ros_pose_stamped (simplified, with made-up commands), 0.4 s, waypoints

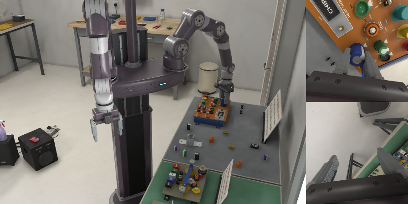R 320 -262 245, 0 0 -100, 0 100 0, 94. L 16 556 71, 0 0 -100, -100 -8 0, 33. Base. Camera 1322 -489 938, -81 35 -47, 40 91 -1
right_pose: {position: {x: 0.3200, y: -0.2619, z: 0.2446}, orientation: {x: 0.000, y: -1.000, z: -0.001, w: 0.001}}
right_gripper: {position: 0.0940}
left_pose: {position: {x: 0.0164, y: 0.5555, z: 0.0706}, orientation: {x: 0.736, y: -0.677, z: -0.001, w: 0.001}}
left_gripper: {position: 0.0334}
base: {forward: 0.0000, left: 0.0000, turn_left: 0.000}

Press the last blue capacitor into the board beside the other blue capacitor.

right_pose: {position: {x: 0.3199, y: -0.2620, z: 0.2446}, orientation: {x: 0.000, y: -1.000, z: 0.000, w: 0.001}}
left_pose: {position: {x: 0.0161, y: 0.5538, z: 0.0557}, orientation: {x: 0.736, y: -0.677, z: -0.002, w: 0.002}}
left_gripper: {position: 0.0000}
base: {forward: 0.0000, left: -0.0001, turn_left: 0.000}
